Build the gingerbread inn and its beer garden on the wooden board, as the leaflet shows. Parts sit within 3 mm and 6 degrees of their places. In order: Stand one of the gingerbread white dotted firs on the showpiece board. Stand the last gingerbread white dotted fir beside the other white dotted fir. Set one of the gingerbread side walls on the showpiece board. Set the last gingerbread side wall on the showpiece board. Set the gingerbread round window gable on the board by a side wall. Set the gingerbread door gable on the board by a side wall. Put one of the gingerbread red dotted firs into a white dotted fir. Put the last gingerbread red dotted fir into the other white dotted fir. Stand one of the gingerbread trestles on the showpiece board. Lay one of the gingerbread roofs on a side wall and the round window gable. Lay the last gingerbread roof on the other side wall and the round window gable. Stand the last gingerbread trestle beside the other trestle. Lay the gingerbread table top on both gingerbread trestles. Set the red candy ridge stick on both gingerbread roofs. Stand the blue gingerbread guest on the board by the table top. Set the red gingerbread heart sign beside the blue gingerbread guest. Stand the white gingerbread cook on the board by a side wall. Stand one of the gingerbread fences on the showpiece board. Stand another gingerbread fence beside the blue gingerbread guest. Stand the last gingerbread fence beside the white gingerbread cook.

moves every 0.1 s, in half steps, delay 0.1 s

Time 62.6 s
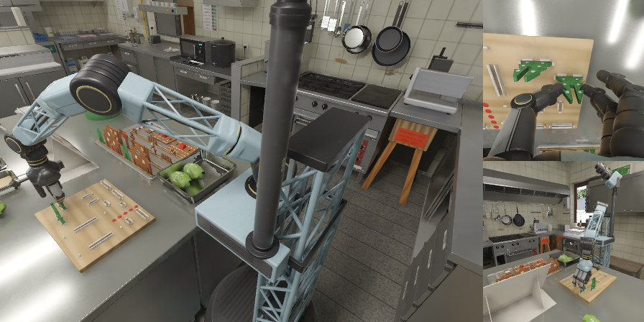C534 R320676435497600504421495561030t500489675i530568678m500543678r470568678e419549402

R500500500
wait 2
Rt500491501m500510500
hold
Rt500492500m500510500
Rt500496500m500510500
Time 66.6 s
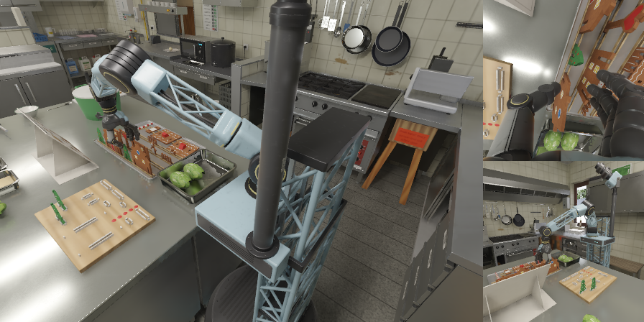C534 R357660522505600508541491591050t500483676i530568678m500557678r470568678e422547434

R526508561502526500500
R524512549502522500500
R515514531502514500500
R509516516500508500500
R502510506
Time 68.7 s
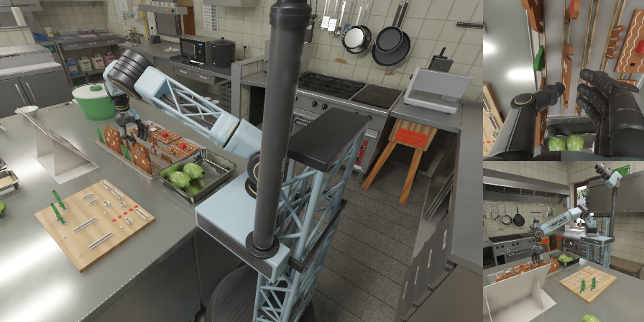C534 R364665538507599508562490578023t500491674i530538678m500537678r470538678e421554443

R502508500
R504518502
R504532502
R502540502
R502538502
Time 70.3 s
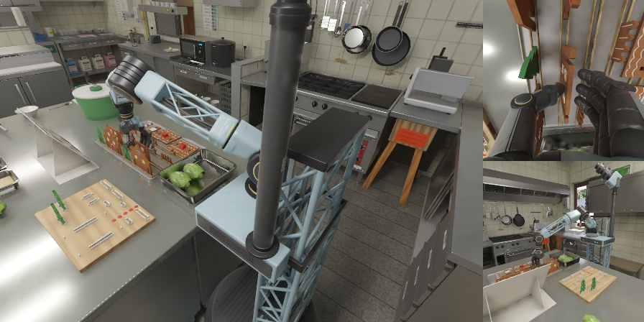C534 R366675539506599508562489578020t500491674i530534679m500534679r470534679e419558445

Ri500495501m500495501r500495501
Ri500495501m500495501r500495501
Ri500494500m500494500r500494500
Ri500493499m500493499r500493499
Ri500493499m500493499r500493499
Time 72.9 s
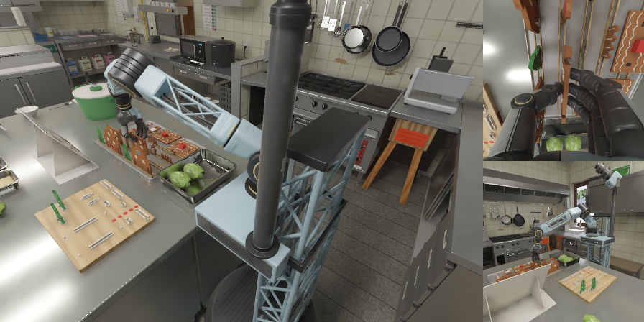C534 R366664540506599508562489578003t500489675i530515679m500515679r470515679e421553443

R500456500
R500426498
R500406498
R502394496500498498500
R501396486498494498500
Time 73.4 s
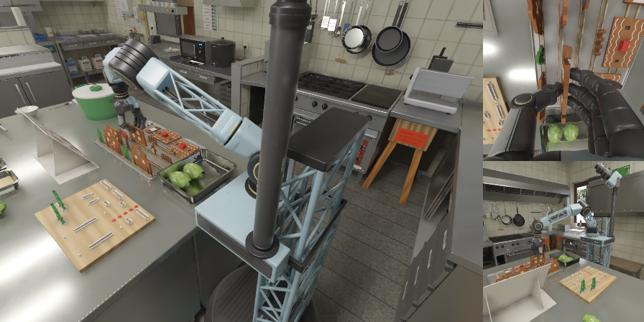C534 R366646539506599509562489578003t500489675i530515679m500515679r470515679e425546442

R502416454498486498500
R505440422498476500500e526440437
R506466400498468500500
R508490394498466498500
R508508394498466498500
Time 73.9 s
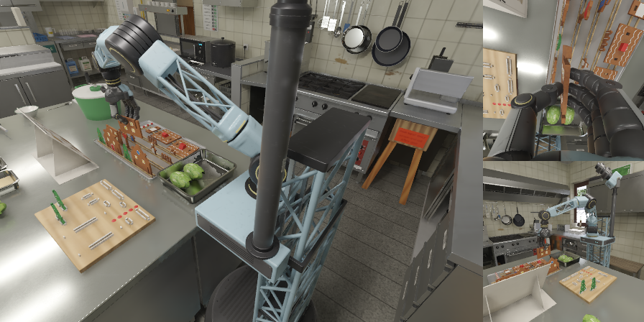C534 R367630521504600508545490589003t500489675i530515679m500515679r470515679e432531430

R506514390498464498500
R508518390498466498500
R508522392496466498500
R508524394496466498500
R508524396498466498500e528472451
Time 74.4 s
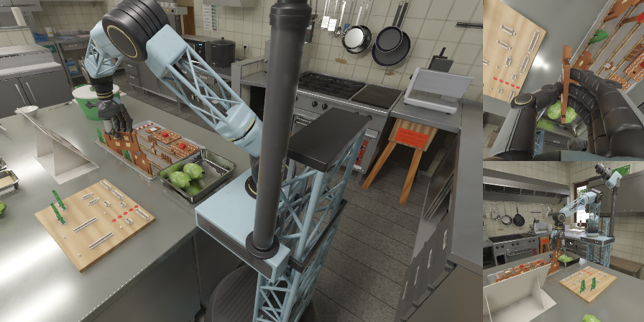C534 R369635492503600508513492599003t500489675i530515679m500515679r470515679e442518413

R508522394498468498500e528474453
R508522394498468498500e528476459
R508524394496466500500e529478463
R510524394496466500500e529480467
R510522394498468498500
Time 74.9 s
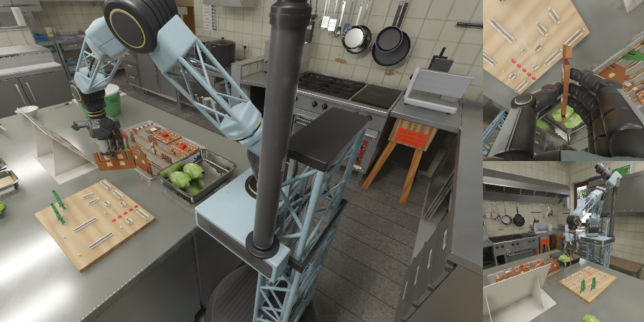C534 R372641462501600507481494598003t500489675i530515679m500515679r470515679e450511401

R510522394498468498500
R508524394496466500500
R510524394496466500500
R510522394498468500500
R510522394498468500500
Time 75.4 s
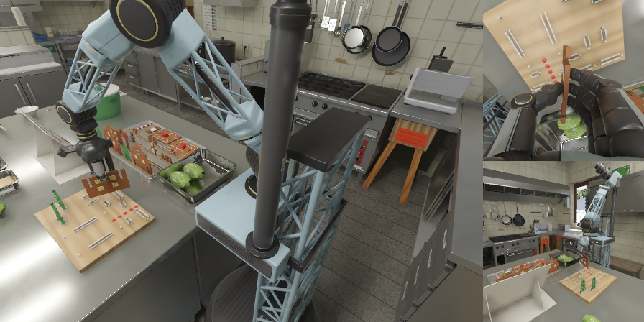C534 R374648433499600505452495587003t500489675i530515679m500515679r470515679e457507393

R510526396496468498500
R510528398496468498500
R508532400498468500500
R508538406498470500500
R509546428498478500500e487516472
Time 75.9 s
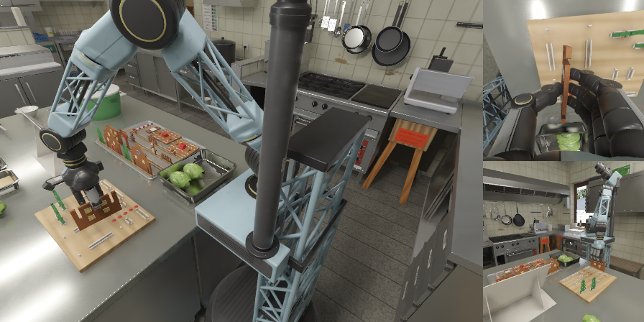C534 R377656405499600503427497569003t500489675i530515679m500515679r470515679e460506386

R506546452498486500500
R503538474498492500500
R502528492
R500514500
hold
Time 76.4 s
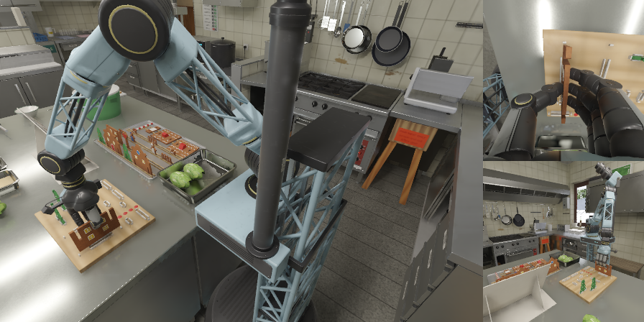C534 R378667396499600502421498561003t500489675i530515679m500515679r470515679e455511381

hold
hold
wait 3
R502502500500500502500
R502506498502500504500
R502512498
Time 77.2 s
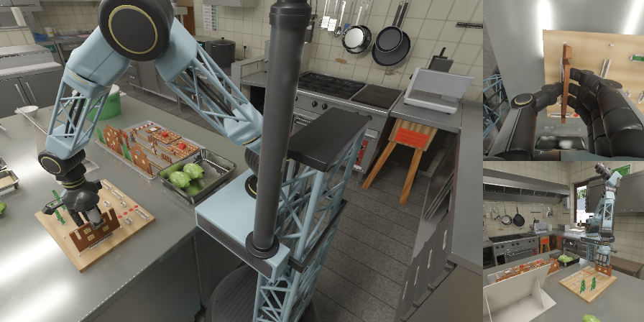C534 R378667395498600502421497561003t500489675i530515679m500515679r470515679e455511381

R502516498502498502500
R502516500
R502512500
hold
R500502500
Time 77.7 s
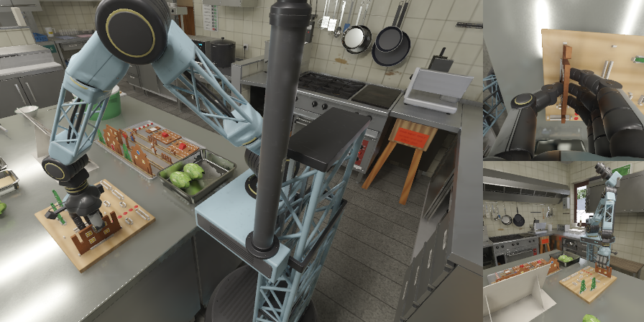C534 R379671395497600503421495561003t500489675i530515679m500515679r470515679e454512380

hold
hold
hold
Rt500493500i500504499m500504499r500504499
Rt500494499
Ri500504499m500504499r500504499
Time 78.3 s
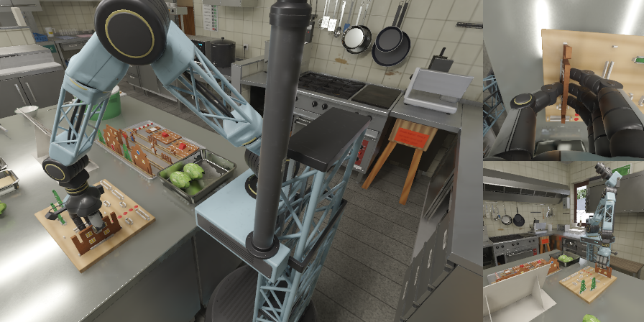C534 R379671395496600503421495561006t500487675i530517678m500517678r470516678e454512380

Rt500496499i500506500m500506500r500506500
Rt500499501i500506501m500506501r500506501
hold
hold
Ri500501500m500501500r500501500
hold
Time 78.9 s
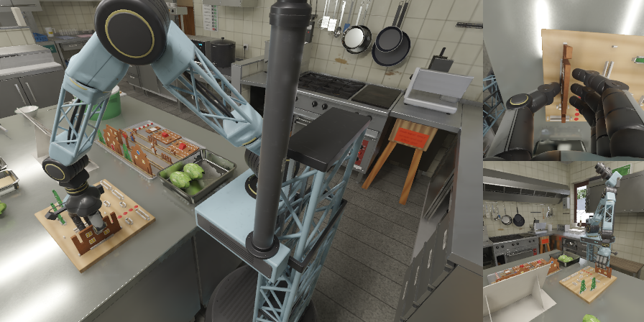C534 R379671395496600503421495561018t500483676i530524678m500524678r470524678e454512380

hold
R500484500
R500466504
R499450518502496502500
R493444536504492502500
R485458567506484504500
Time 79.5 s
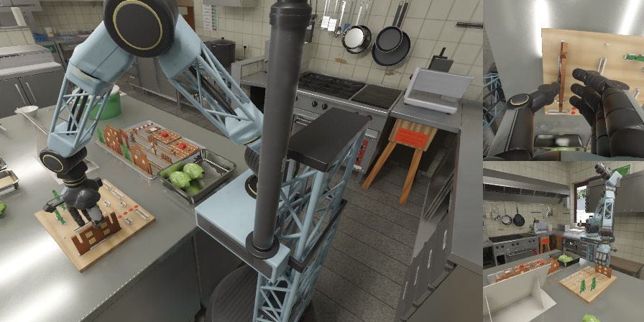C534 R378663397495600504419494559018t500483676i530524678m500524678r470524678e458509381

R478478593508478506500
R476492605510476506500
R476494603510476506500
R476494603510476506500
R474494603510474508500e488502543
